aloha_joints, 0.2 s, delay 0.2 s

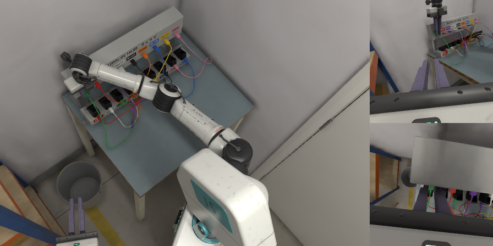R joints 80 26 -56 41 -124 94 37, 664 -357 957, 14 -8 -99, -49 -87 0, 16. L joints 42 57 -70 113 145 -5 91, 497 43 965, 51 -85 -17, -86 -51 -3, 16. Torso joints 375. Base. Camera 185 185 2254, 5 -40 -91, -93 -35 10
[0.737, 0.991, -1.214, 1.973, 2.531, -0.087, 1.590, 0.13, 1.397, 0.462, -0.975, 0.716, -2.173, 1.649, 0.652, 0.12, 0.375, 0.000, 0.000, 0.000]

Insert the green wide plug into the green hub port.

[0.736, 0.992, -1.214, 1.974, 2.531, -0.087, 1.590, 0.13, 1.397, 0.460, -0.973, 0.711, -2.168, 1.653, 0.650, 0.20, 0.375, 0.000, 0.000, 0.000]
